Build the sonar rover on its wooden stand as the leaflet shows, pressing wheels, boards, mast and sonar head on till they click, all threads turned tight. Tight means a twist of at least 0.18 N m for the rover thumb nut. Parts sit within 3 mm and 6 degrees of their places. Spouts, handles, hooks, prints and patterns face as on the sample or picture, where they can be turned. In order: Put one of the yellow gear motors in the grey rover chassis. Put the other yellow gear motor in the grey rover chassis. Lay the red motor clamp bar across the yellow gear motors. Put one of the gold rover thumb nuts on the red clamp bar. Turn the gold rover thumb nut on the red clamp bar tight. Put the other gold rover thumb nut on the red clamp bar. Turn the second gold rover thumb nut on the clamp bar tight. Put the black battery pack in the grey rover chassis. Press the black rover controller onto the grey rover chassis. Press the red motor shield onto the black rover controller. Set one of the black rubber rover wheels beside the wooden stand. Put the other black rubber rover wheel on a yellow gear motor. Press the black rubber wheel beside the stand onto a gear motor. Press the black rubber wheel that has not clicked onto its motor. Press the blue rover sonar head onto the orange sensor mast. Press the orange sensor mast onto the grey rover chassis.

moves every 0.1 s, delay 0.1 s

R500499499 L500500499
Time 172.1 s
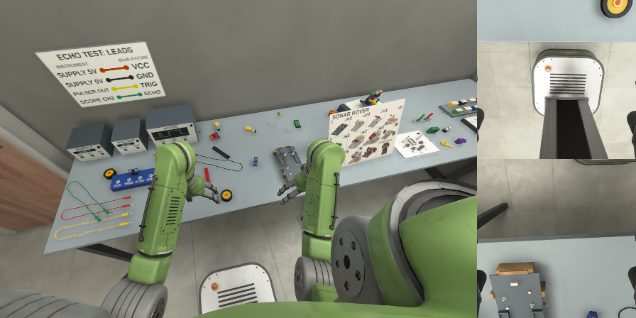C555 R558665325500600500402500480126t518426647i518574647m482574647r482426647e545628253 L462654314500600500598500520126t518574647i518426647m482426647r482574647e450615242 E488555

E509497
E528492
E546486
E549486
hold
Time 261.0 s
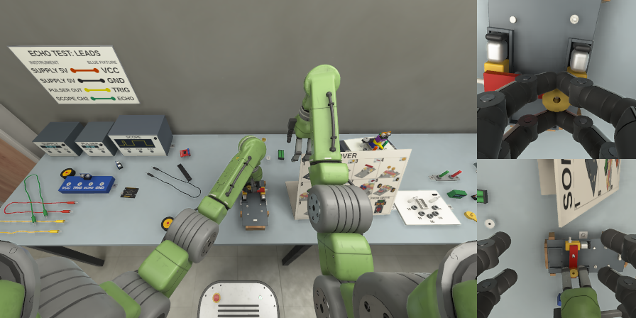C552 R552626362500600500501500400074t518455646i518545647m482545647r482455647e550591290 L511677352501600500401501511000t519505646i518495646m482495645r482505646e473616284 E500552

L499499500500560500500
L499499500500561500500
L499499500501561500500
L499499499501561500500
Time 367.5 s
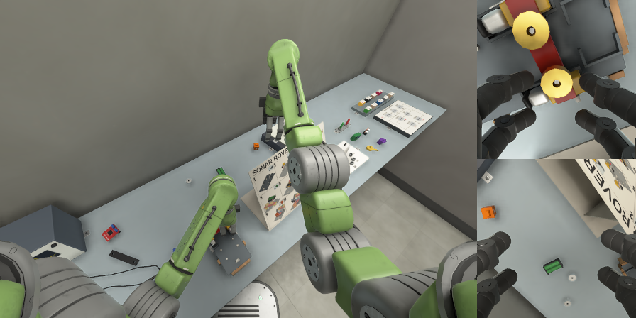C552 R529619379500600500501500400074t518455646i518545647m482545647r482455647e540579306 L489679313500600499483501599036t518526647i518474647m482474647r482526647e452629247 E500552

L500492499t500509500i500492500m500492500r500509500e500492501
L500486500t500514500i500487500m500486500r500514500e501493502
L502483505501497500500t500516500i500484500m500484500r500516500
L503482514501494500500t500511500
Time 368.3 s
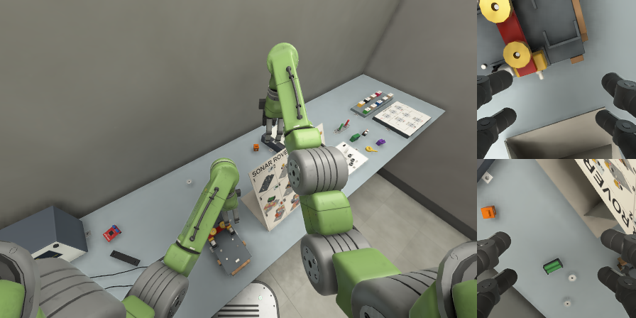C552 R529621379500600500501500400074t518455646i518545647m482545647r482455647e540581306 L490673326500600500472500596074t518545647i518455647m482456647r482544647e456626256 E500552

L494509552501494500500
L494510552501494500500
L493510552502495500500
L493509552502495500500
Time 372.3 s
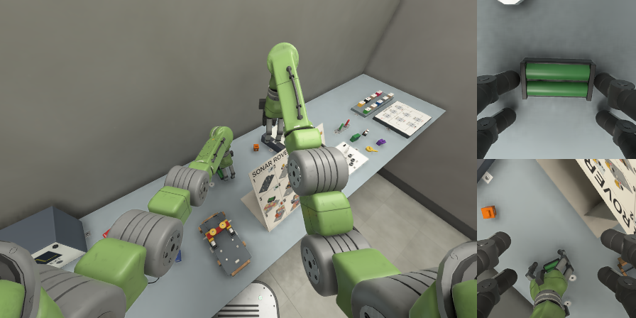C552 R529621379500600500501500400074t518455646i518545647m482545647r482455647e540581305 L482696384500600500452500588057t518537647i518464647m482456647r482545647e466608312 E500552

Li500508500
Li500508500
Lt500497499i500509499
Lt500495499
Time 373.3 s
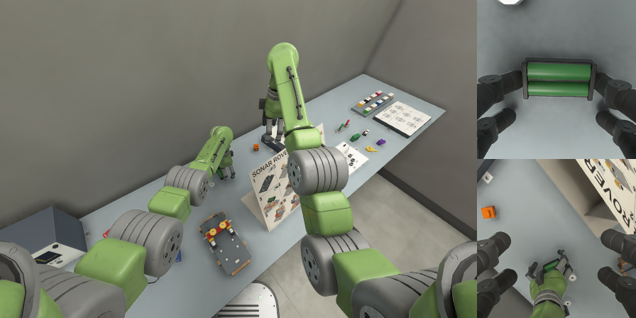C552 R529621379500600500501500400074t518455646i518545647m482545647r482455647e540581305 L482696384500600500452500588054t518535647i518466647m482456647r482545647e466608312 E500552

hold
L499498497
hold
hold
hold
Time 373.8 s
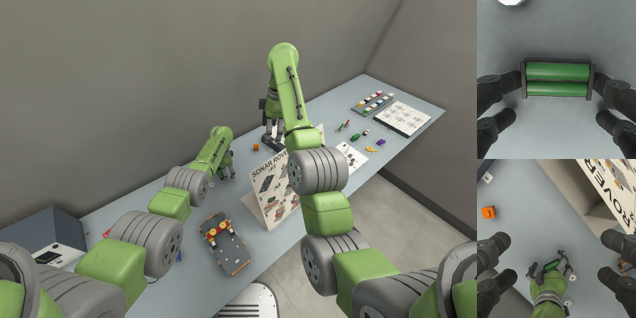C552 R529621379500600500501500400074t518455646i518545647m482545647r482455647e540581305 L482696384500600500452500588054t518535647i518465647m482456647r482545647e466608312 E500552

L500492497
L500483496500499499500
L502475492500489499500
L503469485501477500500
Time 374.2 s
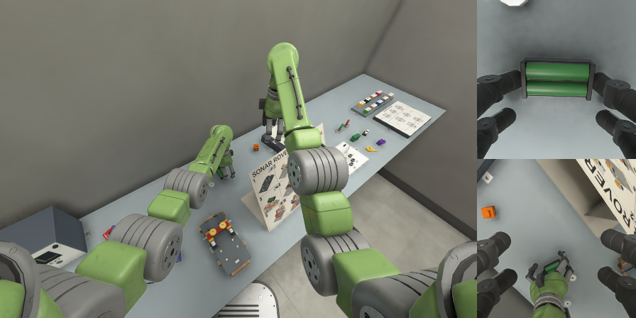C552 R529621379500600500501500400074t518455646i518545647m482545647r482455647e540581305 L482691383500600500451500587054t518535647i518465647m482456647r482545647e465610308 E500552

L503464474502469500500e498517470
L502462465502465500500
L498466456501462499500
L494473450501460499500
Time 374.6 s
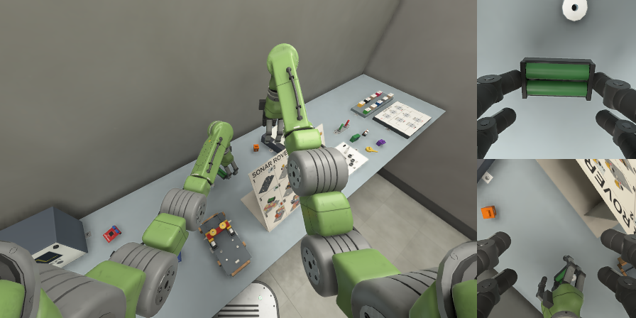C552 R529622379500600500501500400074t518455646i518545647m482545647r482455647e540581305 L483678373500600504418498557054t518535647i518465647m482456647r482545647e463618292 E500552

L489482446501460498500
L486489445501461498500
L485496444501464498500
L485500444500466498500
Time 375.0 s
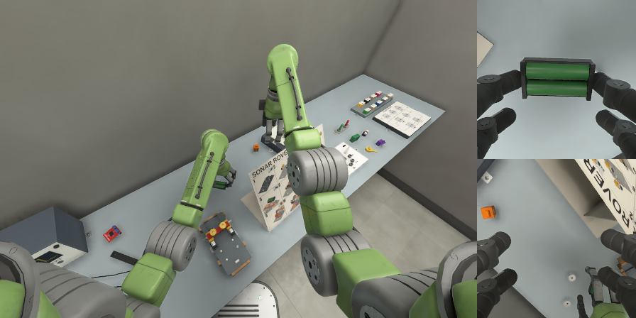C552 R529622379500600500501500400074t518455646i518545647m482545647r482455647e540581306 L478671352500600507400499505054t518535647i518465647m482456647r482545647e458622270 E500552

L485505444500467498500
L486509447500469498500
L489514454501473498500
L492517464501477498500
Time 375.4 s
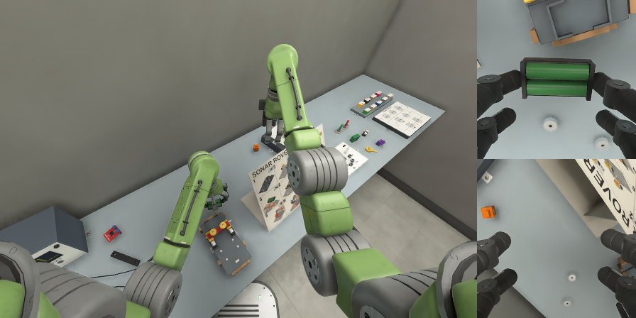C552 R529622379500600500501500400074t518455646i518545647m482545647r482455647e540581306 L473673330499600509408503461054t518535647i518465647m482456647r482545647e452624249 E500552

L495518477500483499500
L497518489499489499500
L499515496
L500511499
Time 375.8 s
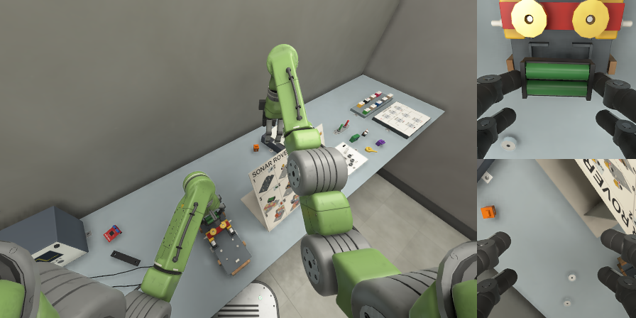C552 R530622379500600500501500400074t518455646i518545647m482545647r482455647e540582306 L471681323499600510418505442054t518535647i518465647m482456647r482545647e450625242 E500552

L500506499
hold
hold
hold
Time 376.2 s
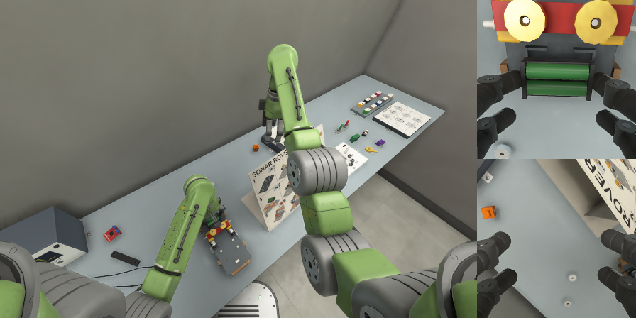C552 R529622379500600500501500400074t518455646i518545647m482545647r482455647e540582306 L471683322499600509418505442054t518535647i518465647m482456647r482545647e450626242 E500552

hold
hold
L501500500
L501500500
hold
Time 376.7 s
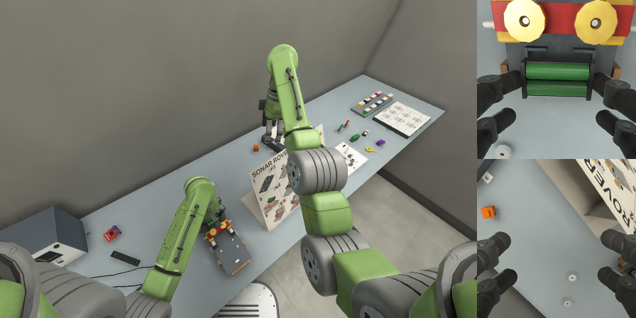C552 R529622379500600500501500400074t518455646i518545647m482545647r482455647e540582306 L471683323499600509418505442054t518535647i518465647m482456647r482545647e450626242 E500552

hold
L500501500501499500500
L500504500
L501504500
L500503499
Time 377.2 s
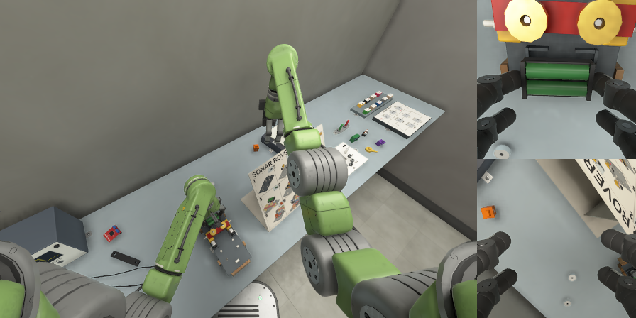C552 R529622379500600500501500400074t518455646i518545647m482545647r482455647e540582306 L471685323499600510419505442054t518535647i518465647m482456647r482545647e450626242 E500552

L500502499
L500503499
L500502498
L500501496
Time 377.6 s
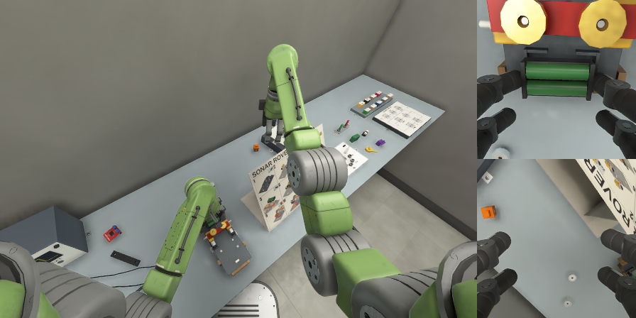C552 R529622379500600500501500400074t518455646i518545647m482545647r482455647e540582306 L471686323499599510419505442054t518535647i518465647m482456647r482545647e450627242 E500552

L500501495
L499501496499500500500
L499502498497500500500
L500502500495500500500
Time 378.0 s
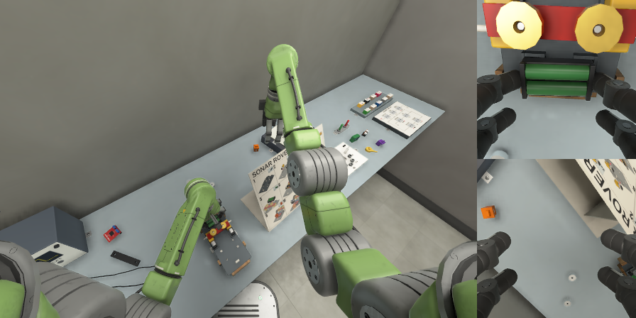C552 R529622379500600500501500400074t518455646i518545647m482545647r482455647e540582306 L471686322499600509419505442054t518535647i518465647m482456647r482545647e450627242 E500552

L501502502495500499500
L501503502495500499500
L500503502
L500502500498500500500t500502500
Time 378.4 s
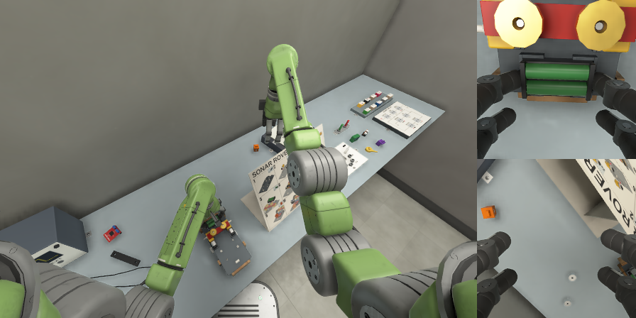C552 R529622379500600500501500400074t518455646i518545647m482545647r482455647e540582306 L471688322500600502419501442054t518535647i518465647m482456647r482545647e451626247 E500552

L500502500t500503500
hold
Lt500499499
Lt500496499
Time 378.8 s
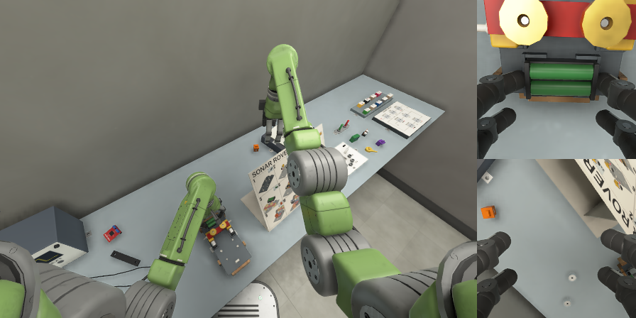C552 R529622379500600500501500400074t518455646i518545647m482545647r482455647e540582306 L471688323500600501419501442055t519540647i518469647m482456647r482545647e451626248 E500552

Li500505499
Lt500499500i500502500
Lt500501501i500499500
Lt500502501i500499500m500498500r500502500
